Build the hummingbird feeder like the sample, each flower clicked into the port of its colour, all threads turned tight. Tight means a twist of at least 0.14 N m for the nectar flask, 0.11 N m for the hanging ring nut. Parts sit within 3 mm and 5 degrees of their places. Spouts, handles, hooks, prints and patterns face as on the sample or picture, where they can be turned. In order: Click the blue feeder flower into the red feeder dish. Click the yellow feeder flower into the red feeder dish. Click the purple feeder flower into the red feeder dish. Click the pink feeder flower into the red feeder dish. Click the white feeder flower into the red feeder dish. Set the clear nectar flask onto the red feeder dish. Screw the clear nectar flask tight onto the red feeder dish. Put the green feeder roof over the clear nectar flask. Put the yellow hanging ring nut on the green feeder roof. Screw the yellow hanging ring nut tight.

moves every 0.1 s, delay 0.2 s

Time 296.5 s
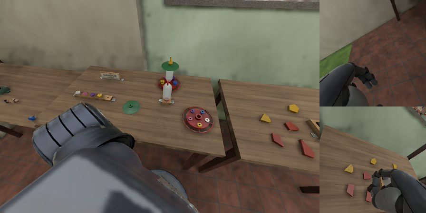C552 R633565280500600500565500576000t533578594i529610622m505540564r490538558l478537554e628559193 L359686256491599512599507510040t515480624i523426625m506425625r490460566l479461559e463633270 E541552

L484453521514495507500e496500507
L484454521515495507500e493500508
L484453520515495507500
R500500500 L484454520515495506500
L484454521516495506500
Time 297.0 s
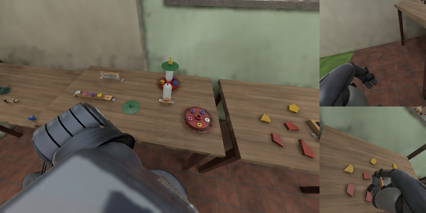C552 R633565280500600500565500576000t533578594i529610622m505540564r490538558l478537554e628559193 L350663267477591534596516522040t515480624i523426625m506425625r490460566l479461559e462633274 E541552

L484455522516496506500
L483457525515496506500
L481461529515496506500
L480467534516496505500
L478473539516496505500e487493525
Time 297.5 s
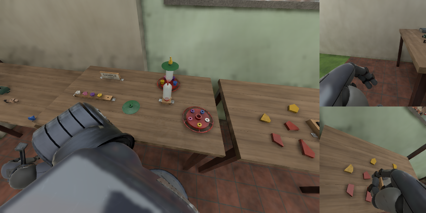C552 R633565280500600500565500576000t533578594i529610622m505540564r490538558l478537554e628559194 L341638280463575555592519535040t515480624i523426625m506425625r490460566l479461559e454632283 E541552

L477483544516496505500e493496512
L477490550516497505500e496499502
L500501501499500500500
hold
hold
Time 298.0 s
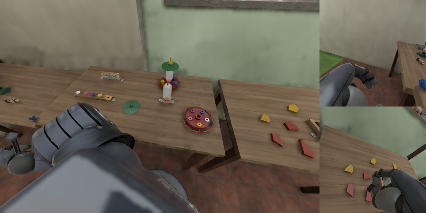C552 R633565280500600500565500576000t533578594i529610622m505540564r490538558l478537554e628559194 L334629290457564564589518542040t515480624i523426625m506425625r490460566l479461559e449629292 E541552

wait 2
L499500503
L496497506500502502500
L491491512501504504500e494501489
L486485518502506506500e491502480
L484479522504509508500e487502473
L485476526505512509500e483501467
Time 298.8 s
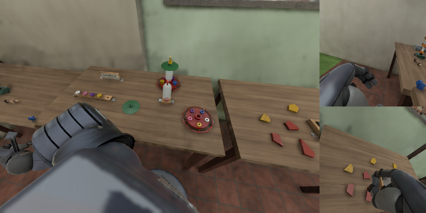C552 R633565280500600500565500576000t533578594i529610622m505540564r490538558l478537554e628559193 L332626293457562566590521538040t515480624i523426625m506425625r490460566l479461559e446630286 E541552

L486477530506513508500e480498461
L488482532507514506500e478495456
L490488530507514504500e477492453
L493494523506513501500e476488451
L494500515506511498500e476484451
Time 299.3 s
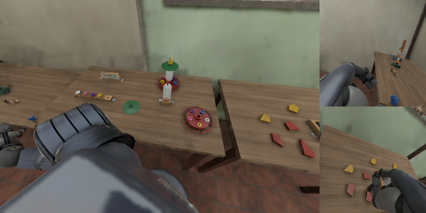C552 R633565280500600500565500576000t533578594i529610622m505540564r490538558l478537554e628559193 L325616307465550579593530522040t515480624i523426625m506425625r490460566l479461559e438629270 E541552

L494507507506508496500e478480453
L493512498504505494500e480477456
L491514490503503492500e482476460
L490514484502501492500e484476465
L490512481502499493500e488479472
